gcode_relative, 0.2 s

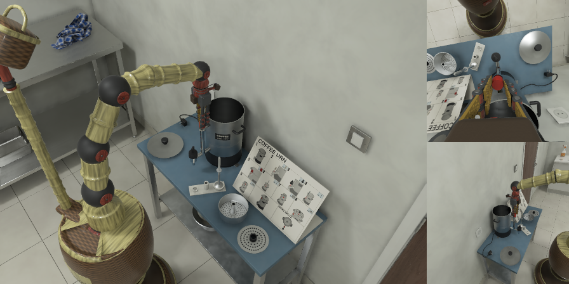R 589 -110 326, 0 -1 -100, 39 92 -1, 29. Base. Camera -473 -905 1557, 57 39 -72, 57 -82 0

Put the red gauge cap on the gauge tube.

G91 G1 X-0.1 Y0.4 Z-5.9 A0.0 B0.0 C0.0 S0.0
